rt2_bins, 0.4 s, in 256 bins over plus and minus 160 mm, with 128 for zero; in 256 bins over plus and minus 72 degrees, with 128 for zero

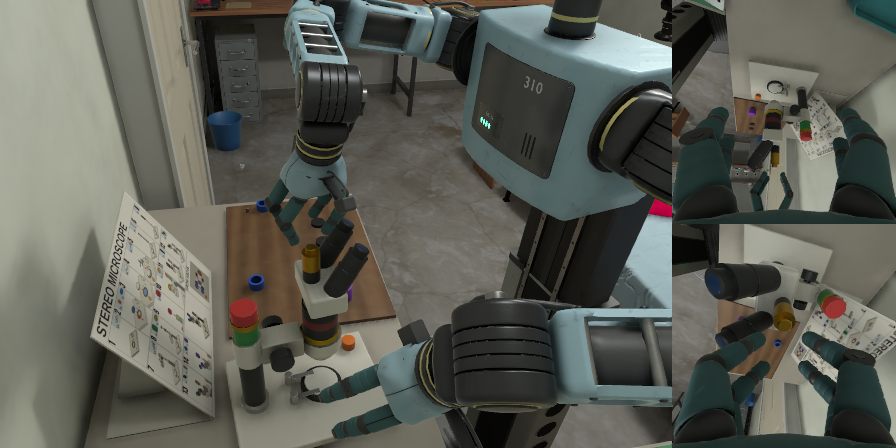R 448 -3 379, 8 -22 -97, 98 18 4, 37, tips 18 -26 131, 19 27 131, -19 24 131, -19 -24 131. L 443 275 347, 6 -54 -84, 99 12 0, 112, tips 19 66 131, 19 -66 131, -19 -66 131, -19 66 131. Base. Camera 623 567 811, -29 -75 -59, -93 36 1

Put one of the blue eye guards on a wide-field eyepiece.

0 128 127 133 129 128 124 161 128 125 128 128 132 128 128 132 128 128 123 128 128 128 128 128 128 128 0 128 128 128 128 128 128 128 128 128 128 128 128 128 128 128
